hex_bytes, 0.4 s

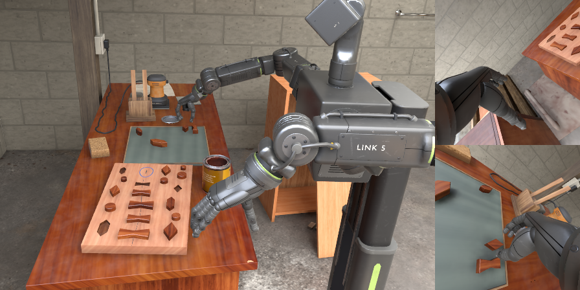R -101 660 1573, 0 100 0, -90 0 43, 35, tips 13 15 105, 20 63 105, 5 63 105, -9 34 55, -18 32 50. L 33 448 596, 0 100 0, 100 0 1, 81, tips 13 10 103, 18 -89 104, 3 -90 105, -11 -90 102, -24 -88 86. Base. Camera 720, 2 44 90, 100 -4 0

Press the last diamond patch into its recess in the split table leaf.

8067F486E8037FE7E4910800800800800800800800800800800800800800800800800800800800800800000800800800800800800800800800800800800800800800800800800
